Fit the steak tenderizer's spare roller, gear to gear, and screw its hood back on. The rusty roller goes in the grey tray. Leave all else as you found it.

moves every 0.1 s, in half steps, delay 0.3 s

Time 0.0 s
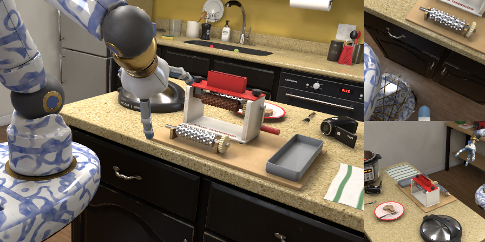C519 R490550445513560579585535460142t500418647i571541647m429541647e410484421

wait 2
R502500504t500501500i499499500m501499500
R506500506t500507500i494497500m506497500
Rt500512500i490494500m510494500
Rt500511500i490495500m510495500
Rt500509499i491495499m509495499
Rt500506500i491495500m509495500
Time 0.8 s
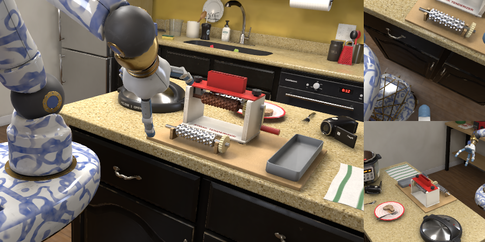C519 R491550446513560579585535460134t500425647i565537647m435537647e411484421

Rt500505500i491494500m509494500
Rt500505500i490494500m510494500
Rt500507500i490494500m510494500
Rt500508500i490494500m510494500
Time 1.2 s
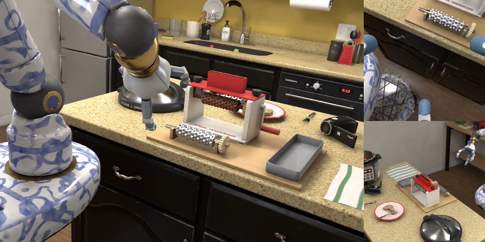C519 R491550446513560579585535460110t500435647i554531647m446531647e411484421

Rt500508500i490494500m510494500 B500498500
Rt500508500i490494500m510494500 B499493500
Rt500508500i490494500m510494500 B498485500
Rt500509500i489494500m511494500 B496476500
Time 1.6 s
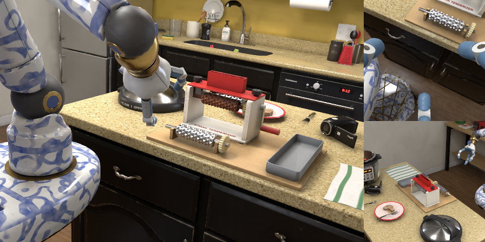C519 R491550446513560579585534460086t500444647i542524647m458524647e411484421

Rt500510500i489494500m511494500 B495469501
Rt500512500i489494500m511494500 B494463501
Rt500512500i495497500m505497500 B494459501
Rt500512500i496498500m504498500 B493455500
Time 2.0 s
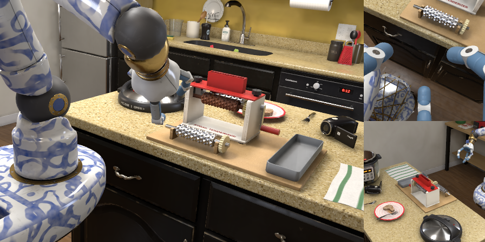C519 R498550440513560579585534460060t500454647i530517647m470517647e418484415

Rt500512500 B493455501
Rt500507498i488493496m512493496 B493456501
Rt500501500i499499500m501499500 B494459501
Rt500502500 B494462500
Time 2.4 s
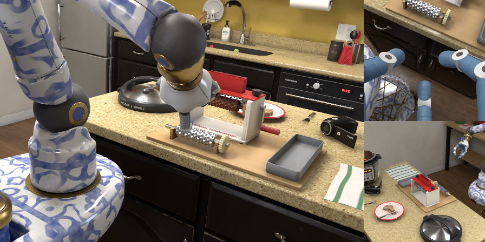C519 R512550427513560579585535460041t500469647i524514647m476514647e432484403

B495468500
B496476500
B498484501
B499493500
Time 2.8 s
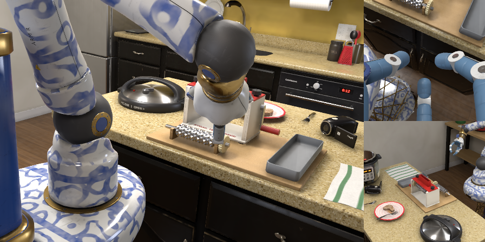C519 R525550417512560579585535460035t500473646i521512647m479512647e445484392

hold
hold
hold
hold
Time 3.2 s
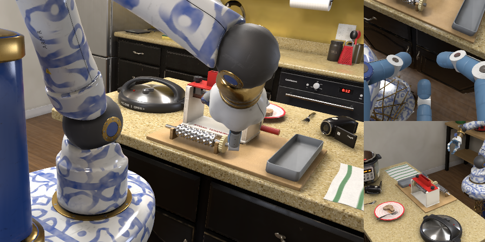C519 R528550414513560579585535460035t500474646i522513647m478513647e448484389

R500502500
R500514500e500514500
R500530500e500532500
R500540500e500542500
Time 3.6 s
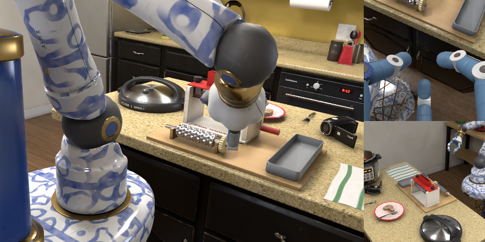C519 R528551414513560579585535460035t500474646i522513647m478513647e448484389

R500540500e500542500
R500532500e499536502
R500516500e499520502
hold
